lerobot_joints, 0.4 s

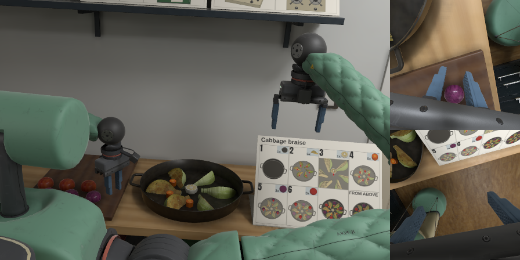R joints 163 77 -128 111 -64 116 -146, 529 -546 380, 0 0 -100, 0 -100 0, 110. L joints 107 33 -99 122 -79 82 -31, 593 3 86, 1 -1 -100, -88 48 -1, 32. Torso joints 536. Camera -409 -330 705, 93 6 -36, 9 -99 5
{"right_j1.pos": 162.8, "right_j2.pos": 77.3, "right_j3.pos": -128.1, "right_j4.pos": 110.8, "right_j5.pos": -64.5, "right_j6.pos": 115.9, "right_j7.pos": -145.7, "right_grip.pos": 100, "left_j1.pos": 106.6, "left_j2.pos": 32.5, "left_j3.pos": -99.2, "left_j4.pos": 122.3, "left_j5.pos": -79.1, "left_j6.pos": 81.9, "left_j7.pos": -30.6, "left_grip.pos": 29, "t1.pos": 536.2}

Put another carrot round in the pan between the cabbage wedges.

{"right_j1.pos": 162.7, "right_j2.pos": 77.3, "right_j3.pos": -128.1, "right_j4.pos": 110.7, "right_j5.pos": -64.5, "right_j6.pos": 115.9, "right_j7.pos": -145.8, "right_grip.pos": 100, "left_j1.pos": 107.7, "left_j2.pos": 44.5, "left_j3.pos": -100.4, "left_j4.pos": 129.3, "left_j5.pos": -79.5, "left_j6.pos": 83.4, "left_j7.pos": -35.4, "left_grip.pos": 29, "t1.pos": 535.6}
